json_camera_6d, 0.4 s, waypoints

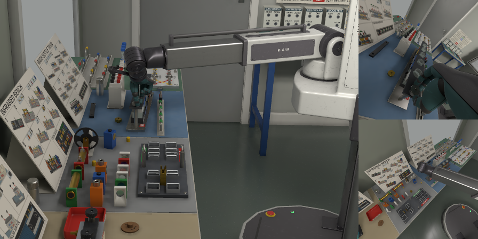R -157 -65 2066, -6 92 40, 19 -38 90, 17, tips 9 32 121, 23 68 123, 6 61 121, -8 29 64, -17 31 56. Base. Camera 849, 3 -92 -38
{"arm": {"position": [-0.157, -0.065, 2.066], "rotation": [-0.981, -0.125, 0.149, 0.186, -0.383, 0.905], "gripper": 0.017, "thumb": [0.009, 0.032, 0.121], "index": [0.023, 0.068, 0.123], "middle": [0.006, 0.061, 0.121], "ring": [-0.008, 0.029, 0.064], "little": [-0.017, 0.031, 0.056]}, "base": [0.000, 0.000, 0.000]}

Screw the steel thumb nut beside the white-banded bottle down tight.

{"arm": {"position": [-0.158, -0.065, 2.066], "rotation": [-0.981, -0.119, 0.151, 0.186, -0.379, 0.907], "gripper": 0.025, "thumb": [0.011, 0.028, 0.121], "index": [0.023, 0.072, 0.123], "middle": [0.006, 0.066, 0.121], "ring": [-0.007, 0.029, 0.064], "little": [-0.017, 0.031, 0.056]}, "base": [0.000, 0.000, 0.000]}
